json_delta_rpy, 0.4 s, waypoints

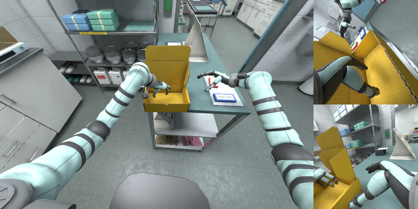R 600 -176 984, -16 84 -52, 97 23 7, 81, tips 12 -11 103, 18 89 104, 4 90 106. L 559 38 920, 20 6 -98, -40 92 -2, 61, tips 14 -4 105, 17 -73 106, 3 -83 106. Base. Camera 154 8 1342, 61 8 -78, 11 -99 -2

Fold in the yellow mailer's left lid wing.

{"right": {"position": {"x": -53.4, "y": -24.3, "z": 0.3}, "rotation": {"roll": -20.9, "pitch": -12.1, "yaw": 15.6}, "thumb": {"thumb_x": 0.0, "thumb_y": -0.4, "thumb_z": 0.6}, "index": {"index_x": -0.4, "index_y": -0.4, "index_z": -0.3}, "middle": {"middle_x": 0.1, "middle_y": 0.2, "middle_z": 0.0}}, "left": {"position": {"x": -46.3, "y": 82.5, "z": 58.8}, "rotation": {"roll": 0.0, "pitch": 0.2, "yaw": 0.4}, "grip": 0.62, "thumb": {"thumb_x": -1.4, "thumb_y": -4.4, "thumb_z": -0.2}, "index": {"index_x": 1.0, "index_y": 3.1, "index_z": -0.8}, "middle": {"middle_x": 0.0, "middle_y": 10.9, "middle_z": -0.5}}, "base": {"forward": 0.0, "left": 0.1, "turn_left": 0.0}}
